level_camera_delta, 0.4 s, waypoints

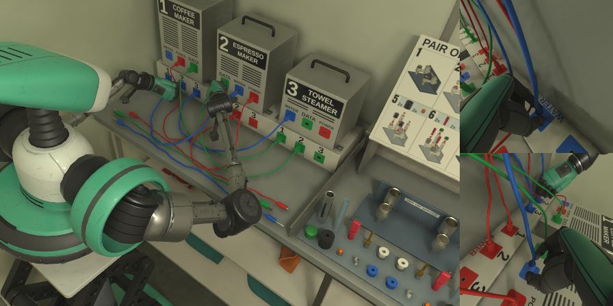R 32 839 1105, 60 42 68, -78 14 61, 12, tips 15 28 124, 15 66 126, 6 43 74, -10 40 66, -22 39 59. L -170 947 1289, 41 37 84, -76 -37 53, 2, tips 12 -34 125, 16 -57 127, 6 -45 63, -10 -43 56, -22 -42 51. Base. Camera 983, 3 71 71, 100 -4 0

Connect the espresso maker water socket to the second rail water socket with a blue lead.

R504513502500500500501t500500500i500501500m500500500r500500500l501500499 L502500503500500500498t506467485i506533483m500501500r500500500l500500500 B500500500
